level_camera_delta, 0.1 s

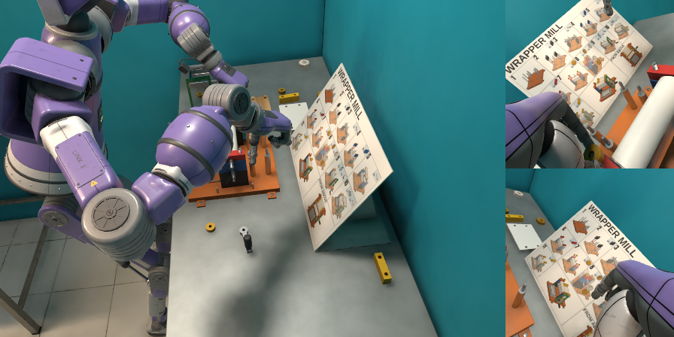R -3 645 693, 0 100 0, 82 -1 58, 61, tips 15 -6 125, 15 99 126, 6 43 74, -10 40 66. L -102 721 959, 0 100 0, -94 0 35, 7, tips 16 -31 124, 15 -63 125, 6 -44 66, -10 -41 57. Base. Camera 878, -5 71 70, 100 7 0

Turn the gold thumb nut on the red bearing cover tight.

R500500500t500500500i500500500m500500500r500500500 L500500500500520500493t504461480i508538479m500500498r500500500 B500500500
